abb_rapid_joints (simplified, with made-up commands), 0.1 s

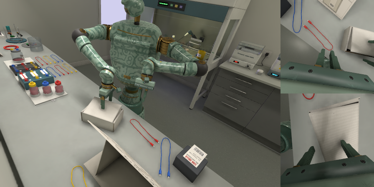R joints 103 4 -121 84 118 -71 5, 470 3 107, 4 0 -100, 100 2 4, 86. L joints 87 55 -91 132 92 -102 112, 423 212 184, 34 2 -94, 3 -100 -1, 17. Torso joints 351. Base. Camera 1133 383 705, -81 -21 -55, -33 93 13
T_ROB_R: MoveAbsJ [102.6,3.6,-120.6,83.9,118.1,-71.3,5.3], v10, fine, tool0;
T_ROB_R: g_MoveTo 86.0;
T_ROB_L: MoveAbsJ [87.1,55.0,-90.6,131.8,92.5,-101.8,111.7], v10, fine, tool0;
T_ROB_L: g_MoveTo 17.2;
Set_torso [350.7];
Set_base [0.0,0.0,0.0];

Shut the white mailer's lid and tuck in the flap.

T_ROB_R: MoveAbsJ [101.1,3.3,-120.5,82.4,119.3,-71.8,4.1], v60, fine, tool0;
T_ROB_R: g_MoveTo 87.4;
Set_base [0.0,0.1,0.0];
